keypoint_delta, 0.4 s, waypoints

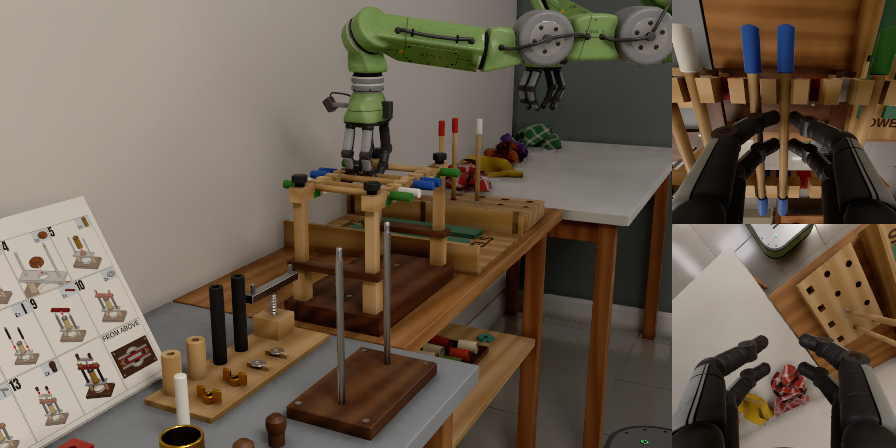R 537 263 2132, -3 100 -2, -90 -3 -44, 33, tips 18 -25 146, 18 25 147, -18 24 146, -18 -25 147. L 53 302 1472, -1 100 1, 50 0 87, 8, tips 18 12 146, 18 -12 146, -18 -11 147, -18 12 146. Base. Camera 1301, 0 26 96, 100 2 0

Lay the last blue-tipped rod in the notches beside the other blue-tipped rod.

R500500500496500499504501503t500499500i500500500m500499501r500501500 L499501500504499506497499494t500502500i500496500m500495500r500504500 B499500500
